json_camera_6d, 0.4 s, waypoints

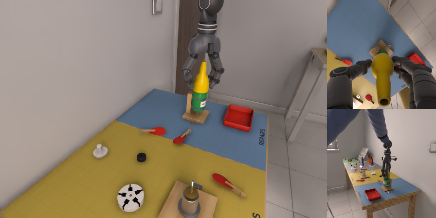R 139 -98 693, -1 84 54, 96 -14 23, 50, tips 0 -35 176, 15 35 178, -15 38 178. Base. Camera 436, 1 -84 -54
{"arm": {"position": [0.139, -0.098, 0.693], "rotation": [-0.264, -0.521, 0.812, 0.964, -0.137, 0.226], "gripper": 0.050, "thumb": [0.000, -0.035, 0.176], "index": [0.015, 0.035, 0.178], "middle": [-0.015, 0.038, 0.178]}, "base": [0.000, 0.000, 0.000]}

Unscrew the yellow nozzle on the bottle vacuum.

{"arm": {"position": [0.137, -0.097, 0.690], "rotation": [-0.878, -0.268, 0.398, 0.479, -0.468, 0.742], "gripper": 0.035, "thumb": [0.000, -0.008, 0.167], "index": [0.015, 0.013, 0.172], "middle": [-0.015, 0.014, 0.172]}, "base": [0.000, 0.000, 0.000]}
